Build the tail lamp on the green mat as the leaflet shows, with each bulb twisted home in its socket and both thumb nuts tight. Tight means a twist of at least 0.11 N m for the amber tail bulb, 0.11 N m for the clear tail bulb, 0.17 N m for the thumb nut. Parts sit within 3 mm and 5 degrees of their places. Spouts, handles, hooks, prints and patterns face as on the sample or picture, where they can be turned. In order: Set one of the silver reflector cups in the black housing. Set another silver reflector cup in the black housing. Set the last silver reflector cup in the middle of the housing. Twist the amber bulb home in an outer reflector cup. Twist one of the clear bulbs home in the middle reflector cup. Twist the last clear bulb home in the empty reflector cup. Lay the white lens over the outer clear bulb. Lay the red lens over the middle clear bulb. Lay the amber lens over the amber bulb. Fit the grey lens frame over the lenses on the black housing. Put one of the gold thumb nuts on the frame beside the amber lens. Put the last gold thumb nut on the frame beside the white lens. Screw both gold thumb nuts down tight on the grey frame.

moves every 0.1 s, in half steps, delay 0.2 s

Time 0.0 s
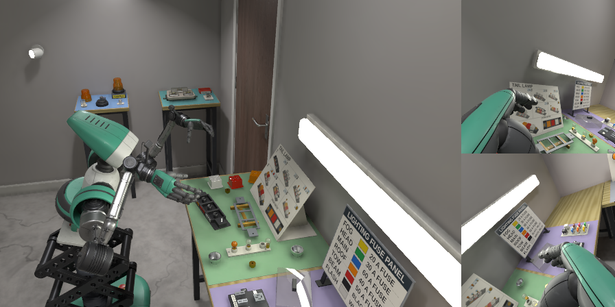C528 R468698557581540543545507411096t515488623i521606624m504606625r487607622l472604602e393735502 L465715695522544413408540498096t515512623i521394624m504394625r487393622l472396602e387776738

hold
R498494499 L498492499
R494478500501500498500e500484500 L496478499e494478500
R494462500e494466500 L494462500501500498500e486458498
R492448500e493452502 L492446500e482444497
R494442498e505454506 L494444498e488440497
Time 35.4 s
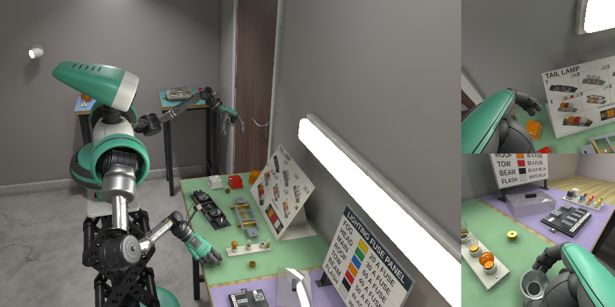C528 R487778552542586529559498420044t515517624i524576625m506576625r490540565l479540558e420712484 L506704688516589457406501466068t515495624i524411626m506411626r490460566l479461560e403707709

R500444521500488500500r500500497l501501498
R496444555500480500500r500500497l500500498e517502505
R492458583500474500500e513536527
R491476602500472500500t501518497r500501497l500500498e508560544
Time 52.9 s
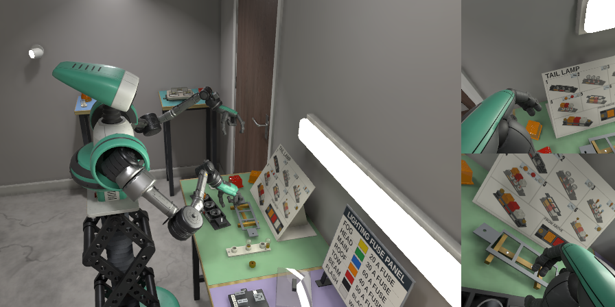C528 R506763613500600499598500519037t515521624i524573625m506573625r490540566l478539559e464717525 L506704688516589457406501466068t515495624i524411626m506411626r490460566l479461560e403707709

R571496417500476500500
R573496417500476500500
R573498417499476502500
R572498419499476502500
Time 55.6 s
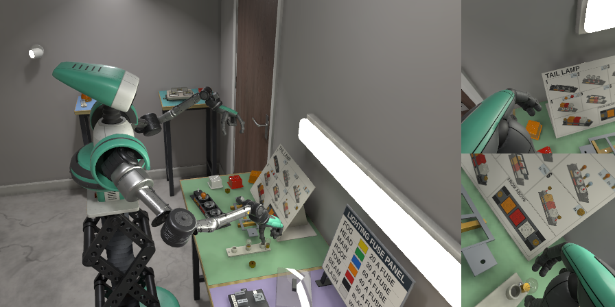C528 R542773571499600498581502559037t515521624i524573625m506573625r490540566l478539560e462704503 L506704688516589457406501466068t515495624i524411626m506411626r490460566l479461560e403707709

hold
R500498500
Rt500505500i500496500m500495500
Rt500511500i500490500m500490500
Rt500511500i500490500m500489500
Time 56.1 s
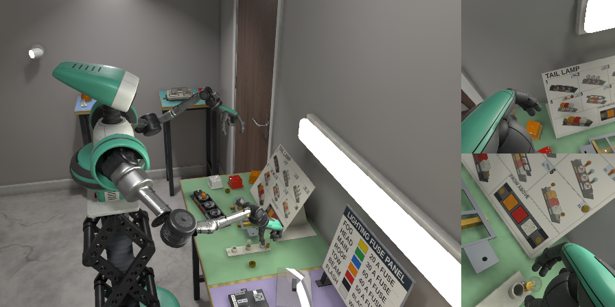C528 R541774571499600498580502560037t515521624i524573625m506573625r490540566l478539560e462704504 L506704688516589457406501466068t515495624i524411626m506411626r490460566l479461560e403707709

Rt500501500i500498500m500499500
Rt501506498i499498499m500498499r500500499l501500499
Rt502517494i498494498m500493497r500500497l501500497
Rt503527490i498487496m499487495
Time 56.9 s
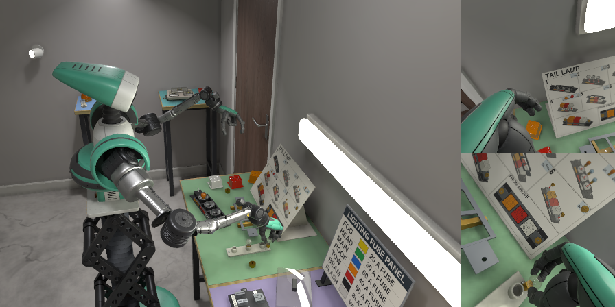C528 R541774571499600498580502560015t515533623i524564625m505563624r490540563l479539556e462704503 L506704688516589457406501466068t515495624i524411626m506411626r490460566l479461560e403707709

R461456539500478500500r500500497l500500498
R442468560500468500500
R433480570500464500500r500501498l500501498
R430490575500462500500
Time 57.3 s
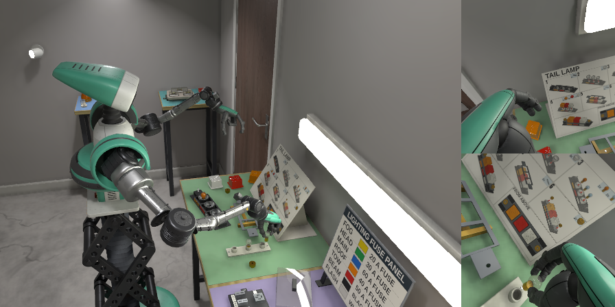C528 R538766575499600498576502565015t515533623i523564625m505563624r490540559l479539554e462702502 L506704688516589457406501466068t515495624i524411626m506411626r490460566l479461560e403707709

R430496575500462500500
R427500576501462502500r499501499l500501499
R427498576501462502500
R427498576500462500500e516508530
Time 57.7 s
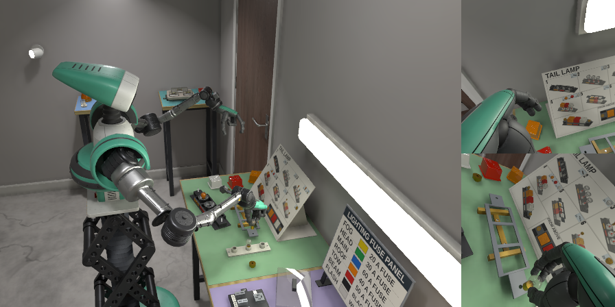C528 R522764593500600498553502585015t515533623i523564625m505563624r490541558l479540552e463704505 L506704688516589457406501466068t515495624i524411626m506411626r490460566l479461560e403707709

R428498574500462500500t501522491r500501499l500501499
R428498574500462500500
R428498574501462502500
R428498574499462502500
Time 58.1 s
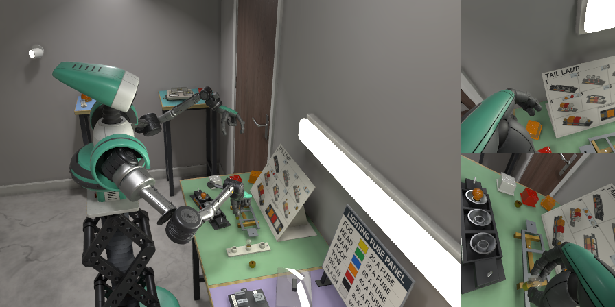C528 R509764607500600498531502595015t515533623i523564625m505563624r490542557l478541551e466705510 L506704688516589457406501466068t515495624i524411626m506411626r490460566l479461560e403707709

R430498575500462500500
R430500575500462500500
R428502574502462501500
R434510566502464501500
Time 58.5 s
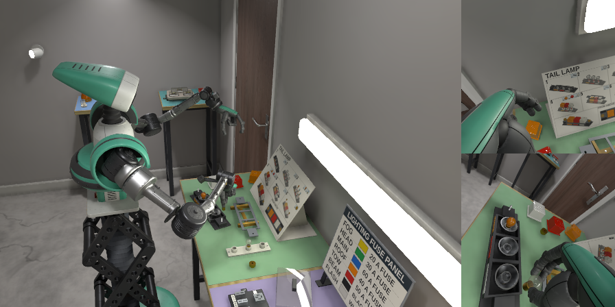C528 R494763623500600498503502600015t515533623i523564625m505563624r490542556l478542550e469709521 L506704688516589457406501466068t515495624i524411626m506411626r490460566l479461560e403707709

R449526554500470500500
R467528534500478500500
R485516514
hold
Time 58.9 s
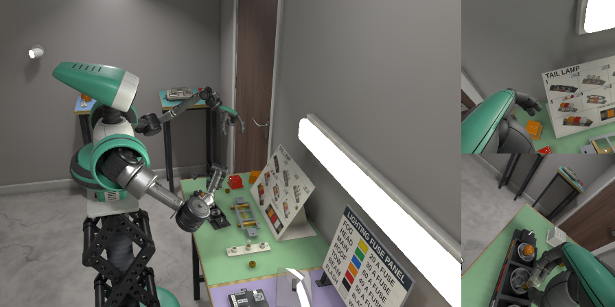C528 R480767638500600498475502597015t515533623i523564625m505563624r490542556l478542550e470713536 L506704689516589457406501466068t515495624i524411626m506411626r490460566l479461560e403707709

hold
hold
hold
R500498500
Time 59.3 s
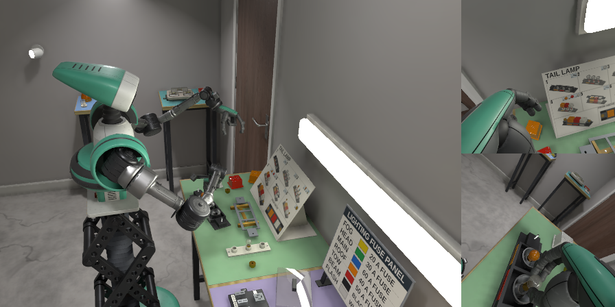C528 R479768639500600498473502596015t515533623i523564625m505563624r490542556l478542550e470713536 L506704688516589457406501466068t515495624i524411626m506411626r490460566l479461560e403707709

hold
R501498498
hold
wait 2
R500510500499500504500
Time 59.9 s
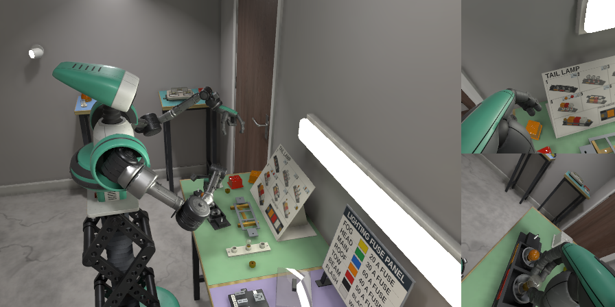C528 R479768639500600498473502596015t515533623i523564625m505563624r490542556l478542550e470713536 L506704688516589457406501466068t515495624i524411626m506411626r490460566l479461560e403707709

R501520498498500506500
R501526498
R501524498
R500514500t501522492i499487496r500501500
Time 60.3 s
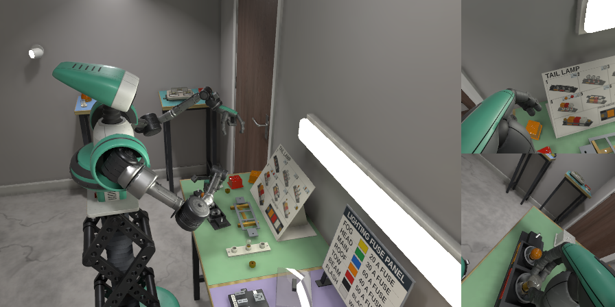C528 R479771638497600498473502596015t514533623i523564625m505563624r490542556l478542550e470714536 L506704688516589457406501466068t515495624i524411626m506411626r490460566l479461560e403707709

R500504500500506500500
R500504500498538499500
R501504498498574499500
R499506498500592500500
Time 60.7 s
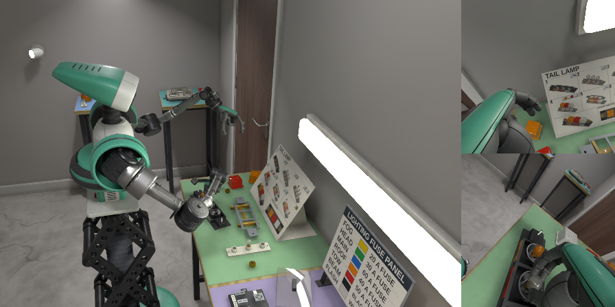C528 R479773638497600498477502597015t514532624i524562625m506562624r490543556l478542550e469715536 L506704688516589457406501466068t515495624i524411626m506411626r490460566l479461560e403707709

R499506498500596500500
R501506498500596500500
R500506500500598500500e455548524
R500506500500598500500
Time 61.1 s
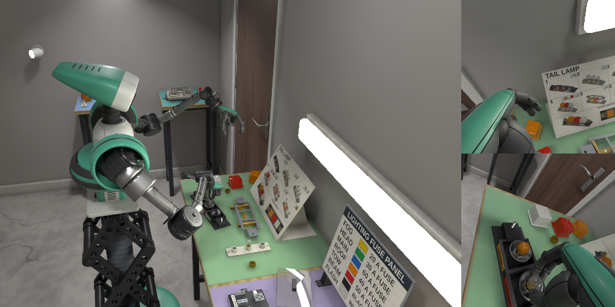C528 R479773638497600499540503591015t513532623i524562624m506563624r490543556l478542550e464720532 L506704688516589457406501466068t515495624i524411626m506411626r490460566l479461560e403707709

R500506500498598499500
R501506498498598499500t504524491
R501508498498598499500e458530579
R501508498498598499500e460520586
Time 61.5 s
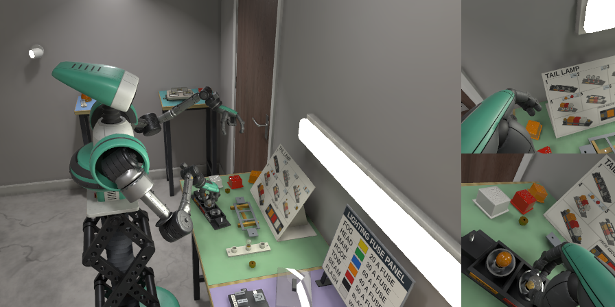C528 R478773639497600501593502536015t512532623i524562624m506563624r490543556l478542550e452732544 L506704688516589457406501466068t515495624i524411626m506411626r490460566l479461560e403707709

R501508498498590499500e460512584
R501508498498558499500
R499506496498524499500t510523491i497491497
Rt513523492m500487495
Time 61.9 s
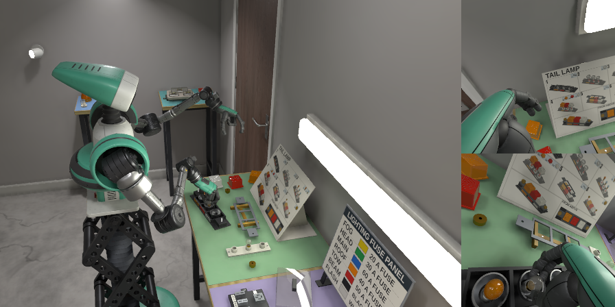C528 R478773639499600501598501480014t507533623i524560624m506564624r490543556l478542550e445735559 L506704689516589457406501466068t515495624i524411626m506411626r490460566l479461560e403707709

hold
Rt511518494i498493497m499490496
R499504496t503506499i499498499m499496499
R501502496t499500500i500501500m499500500
Rt500499500i500501500m500501500
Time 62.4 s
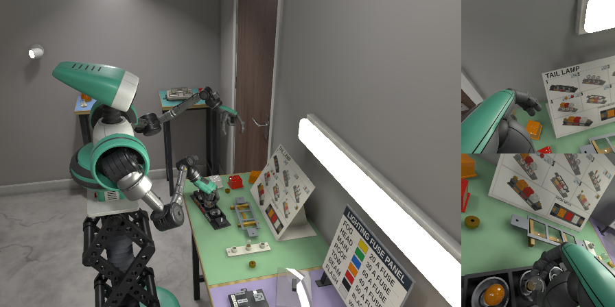C528 R478773639500600501598500478014t508533623i524561624m506564625r490543556l478542550e445735559 L506704689516589457406501466068t515495624i524411626m506411626r490460566l479461560e403707709

Rt500498500i500502500m500502500
Rt501498500i500502500m500502500
R499498498t502493500i500506500m500506500r500499501l500499501
R501478498t505491501i500510501m500507500r500500503l501497503
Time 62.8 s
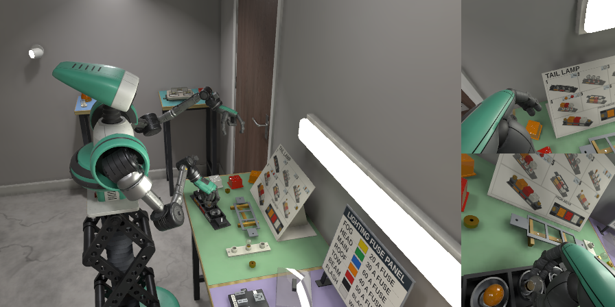C528 R478773639500600501597501477019t507530623i524563624m506566625r490543556l478542550e445735560 L506704688516589457406501466068t515495624i524411626m506411626r490460566l479461560e403707709

R504458495500498500500t506493501i499509501m500504500r500499504l500499504
R519452470500488500500t505496501i499504501r500499503l500499503
R536458442498474499500m500500501r500497504l501499505
R549472421498466499500t502499500r500498504l501499504e537488398
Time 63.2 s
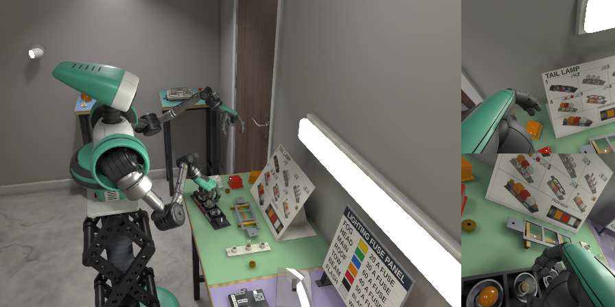C528 R479768638499600501598501479036t512522624i524573625m506572625r490542560l478540554e445734559 L506704688516589457406501466068t515495624i524411626m506411626r490460566l479461560e403707709

R555484414500462500500r500498503l501500504
R558492411500462500500r500500502
R556494410498462499500r500500502
R553496412498464499500
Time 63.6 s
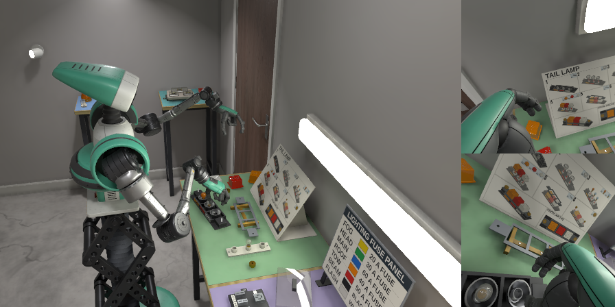C528 R491763619499600500600501507037t515521624i523573626m506572626r490539564l479539559e453731534 L506704688516589457406501466068t515495624i524411626m506411626r490460566l479461560e403707709

R555494412500464500500r500501501e504448389
R556494410500462500500e500438394
R558496411500462500500e496434403
R556498410500462500500
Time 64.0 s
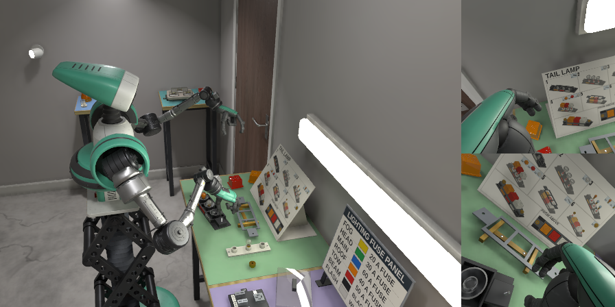C528 R501762602499600499595501530037t515521624i523573626m506572626r490540566l479539559e453724516 L506704689516589457406501466068t515495624i524411626m506411626r490460566l479461560e403707709

R556496410500464500500
R555498412500464500500
R554502416500464500500
R546514428500468500500
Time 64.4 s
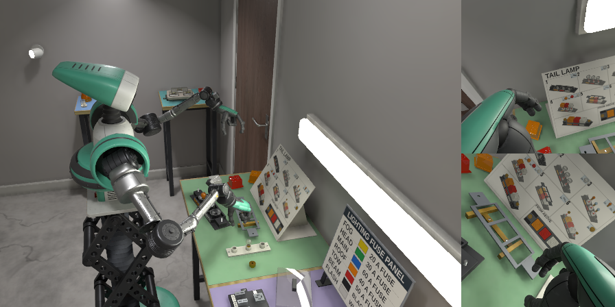C528 R513761583499600498584502555037t515521624i523573626m506572626r490540566l479539559e452710498 L506704688516589457406501466068t515495624i524411626m506411626r490460566l479461560e403707709

R535526446501474498500
R517522472501484498500
R505510491
hold
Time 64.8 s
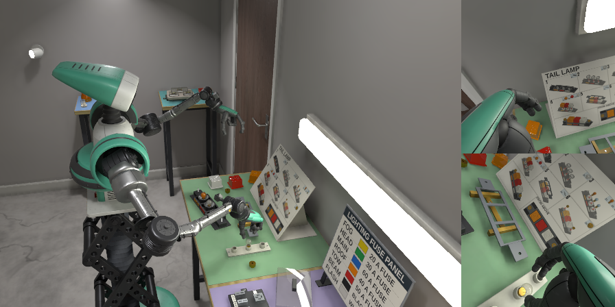C528 R522765569499600499570502571037t515521624i523573626m506572626r490540566l479539559e450702491 L506704688516589457406501466068t515495624i524411626m506411626r490460566l479461560e403707709

hold
hold
hold
R500514500498500501500
R500530500
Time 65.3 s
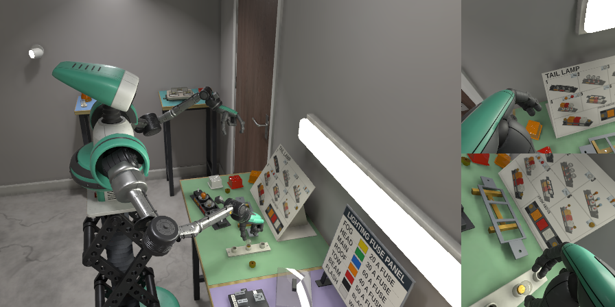C528 R522766569499600499569501572037t515521624i523573626m506572626r490540566l479539559e450701491 L506704688516589457406501466068t515495624i524411626m506411626r490460566l479461560e403707709

R498536499
R498534501
R498522499
hold
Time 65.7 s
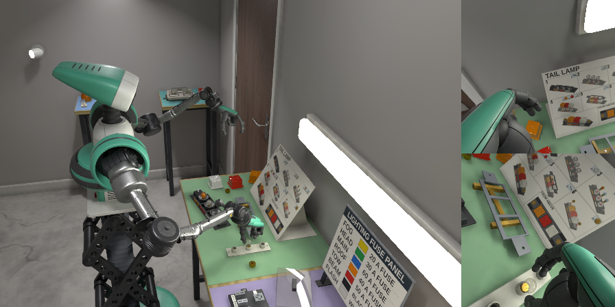C528 R522771569499600497569503572037t515521624i523573626m506572626r490540566l479539559e450704492 L506704688516589457406501466068t515495624i524411626m506411626r490460566l479461560e403707709

hold
hold
Rt500502500i500497500m500496500 L484532504
R500500500t500508500i500491500m500491500 L469564507
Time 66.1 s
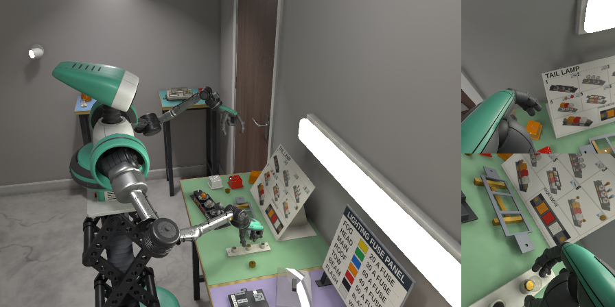C528 R521773569499600497569503572037t515521624i523573626m506572626r490540566l479539559e450705492 L506704688516589457406501466068t515495624i524411626m506411626r490460566l479461560e403707709

Rt500511501i500488500m500489500 L457588510
R499500502t500510500i500494499m500494499 L453594511501500498500
Rt500504500i500495500m500496500 L451598510
Rt501509497i499495499m500495498r500500499l500500499 L453598511
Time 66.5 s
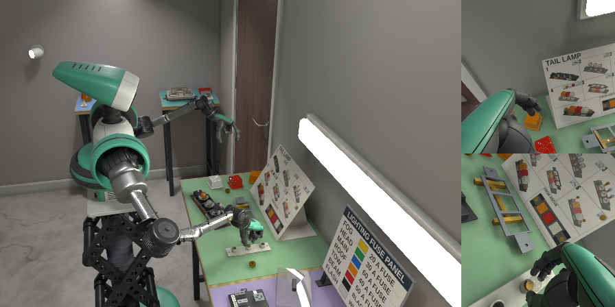C528 R521773569499600497569503572020t515528625i524563626m506563626r490540566l479539559e450705492 L500718690516589457406501467068t515495624i524411626m506411626r490460566l479461560e394711710

Rt502519493i498489496m500490495r500500497l500500497 L455600512
R500496500t503527489i498487494m500487493 L457602510
R498480499t503526490i498487495r500500497l501500497 L462604509502500501500
R498458501500498500500t503527489i498486495m499486494r500500497 L469604507
